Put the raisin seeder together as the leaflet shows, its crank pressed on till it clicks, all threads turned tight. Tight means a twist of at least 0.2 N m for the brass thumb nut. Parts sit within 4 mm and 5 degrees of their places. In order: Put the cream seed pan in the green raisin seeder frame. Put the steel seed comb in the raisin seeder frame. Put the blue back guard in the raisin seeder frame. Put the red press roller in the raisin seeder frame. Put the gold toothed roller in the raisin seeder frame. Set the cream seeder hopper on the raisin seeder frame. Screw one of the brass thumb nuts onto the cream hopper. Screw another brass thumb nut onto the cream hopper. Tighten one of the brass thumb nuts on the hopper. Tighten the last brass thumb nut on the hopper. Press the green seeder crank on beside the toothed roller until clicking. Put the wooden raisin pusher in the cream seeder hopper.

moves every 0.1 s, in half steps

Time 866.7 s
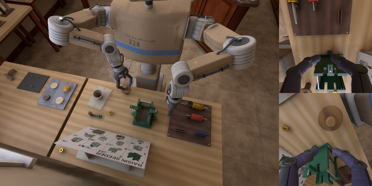C561 R471691368517597480577500564028t500477646i500522646e414595382 L536682325500600504475504403021t500519646i500482646e581593342

L595504447498500499500
L595508447
L595512447496500500500
L593516448
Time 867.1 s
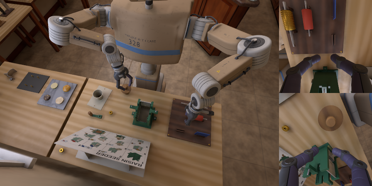C561 R471691368516597480577500564028t500477646i500522646e414595382 L558685313499600503475502403021t500519646i500482646e596596344

L592522450
L589534451496500498500
L582542454
L569550463
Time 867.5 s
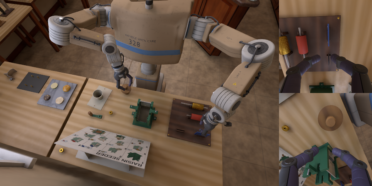C561 R471691368516597480577500564028t500477646i500522646e414595382 L577693302500600502475502403021t500519646i500482646e603602345

L552554472496500500500e509548491
L532544483e507544492
L517530494e501532494
L505514498
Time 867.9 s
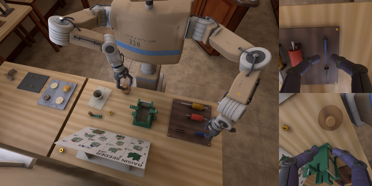C561 R471691368516597480577500564028t500477646i500522646e414595382 L584703299500600500475500403021t500519646i500482646e605610344

hold
hold
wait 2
L495496504
hold
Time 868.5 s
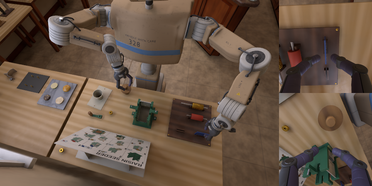C561 R471691368516597480577500564028t500477646i500522646e414595382 L583703299500600500475500403021t500519646i500482646e605610344

hold
hold
L498504504
L498514504
